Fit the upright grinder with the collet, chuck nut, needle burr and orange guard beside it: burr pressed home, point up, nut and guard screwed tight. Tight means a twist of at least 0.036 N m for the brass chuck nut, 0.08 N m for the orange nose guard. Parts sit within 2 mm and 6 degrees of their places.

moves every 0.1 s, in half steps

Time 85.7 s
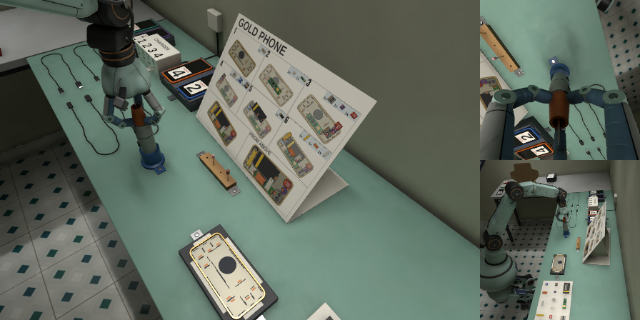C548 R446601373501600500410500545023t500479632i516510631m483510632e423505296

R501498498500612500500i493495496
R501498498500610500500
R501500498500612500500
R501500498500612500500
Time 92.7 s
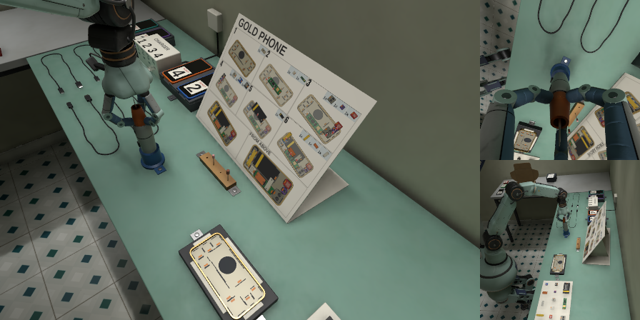C548 R446601373500600500588500547024t500480631i518508632m484512632e423505296

R498500499498554499500i488498494m508491494
R500500500500492500500
Rm506487493
hold
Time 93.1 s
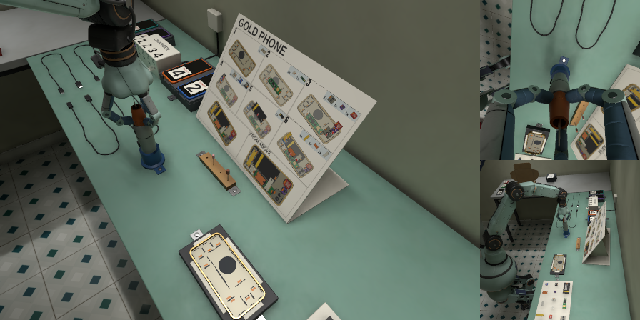C548 R446601373500600500592500540024t500480631i517508632m484513632e423505296

hold
Ri488500494
Rt500505498i491498496m507493495
Rt500502499i496500498m503497498
Rt500499500i501500500m499500500
Rt500497500i503501500m497501500
Rt500495500i504503500m496502500
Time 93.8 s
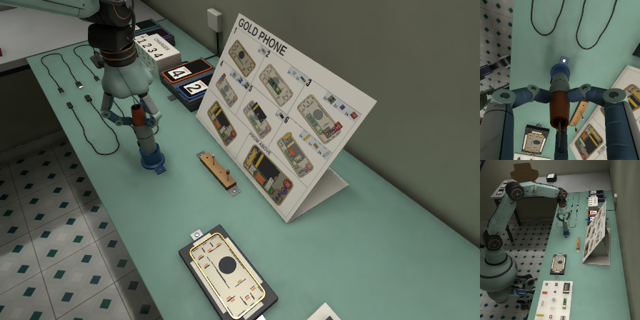C548 R446601373500600500592500540028t500478632i519508632m482514632e423505296

Rt500488502i510508500m489504500
Rt500491501i510508500m491503500
Ri506505500
Ri502502501m498500500
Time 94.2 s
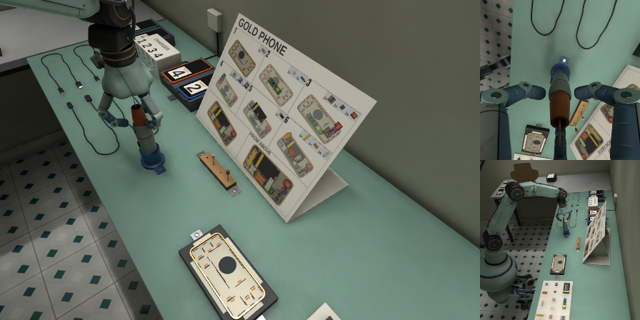C548 R446601373500600500592500540048t500468633i528516632m472517633e423505296

hold
R500496500
R500482500
R500464500
R500438500
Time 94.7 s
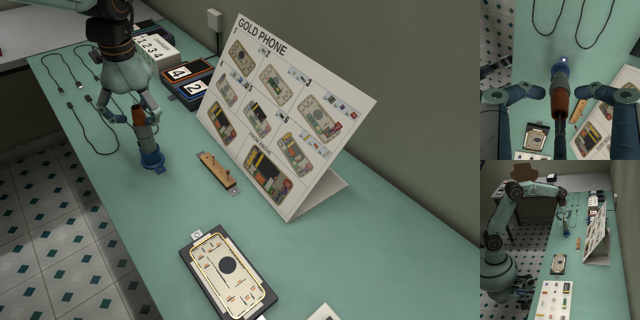C548 R446597373500600500592500540049t500468633i528516633m472516633e422504295

R500420500
R498410499
R500412500
R500428500
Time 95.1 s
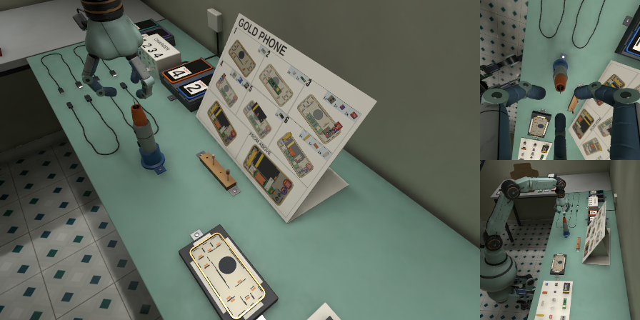C548 R446579373500600500592500540049t500468633i528516633m472516633e421501291

R500448500
R500472500
R500490500
hold
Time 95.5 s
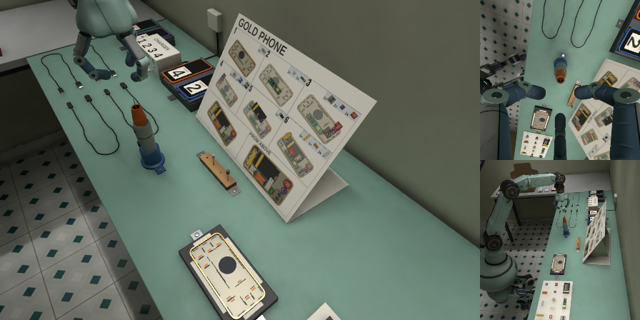C548 R446571373500600500592500540049t500468633i528516633m472516633e421500290

hold
hold
hold
hold
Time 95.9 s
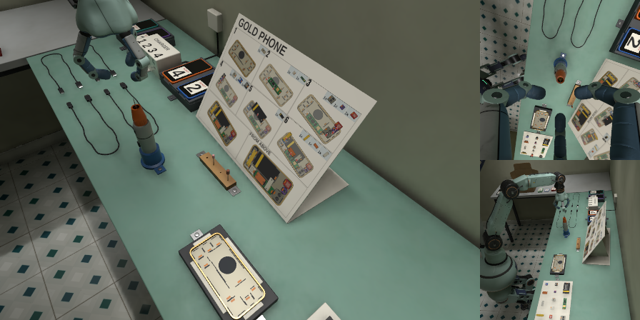C548 R446571373500600500592500540049t500468633i528516633m472516633e421500290

hold
hold
hold
hold
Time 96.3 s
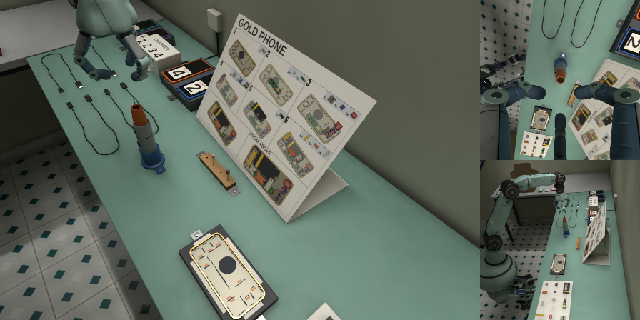C548 R446571373500600500592500540049t500468633i528516633m472516633e421500290

done
